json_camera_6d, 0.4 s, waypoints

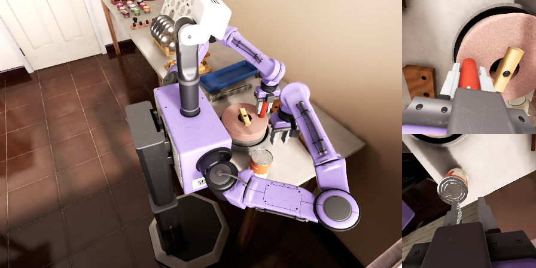R 284 21 875, 1 66 75, 99 -12 10, 33. L 282 -110 1090, 1 67 75, -99 12 -10, 33. Base. Camera 886, 0 -66 -75
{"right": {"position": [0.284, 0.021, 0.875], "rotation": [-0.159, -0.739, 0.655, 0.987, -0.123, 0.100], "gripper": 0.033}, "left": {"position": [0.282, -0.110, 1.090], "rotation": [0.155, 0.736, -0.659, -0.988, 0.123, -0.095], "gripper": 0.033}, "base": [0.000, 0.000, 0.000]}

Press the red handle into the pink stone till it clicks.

{"right": {"position": [0.284, 0.021, 0.875], "rotation": [-0.159, -0.739, 0.655, 0.987, -0.123, 0.101], "gripper": 0.033}, "left": {"position": [0.282, -0.111, 1.088], "rotation": [0.157, 0.737, -0.658, -0.987, 0.124, -0.097], "gripper": 0.070}, "base": [0.000, 0.000, 0.000]}
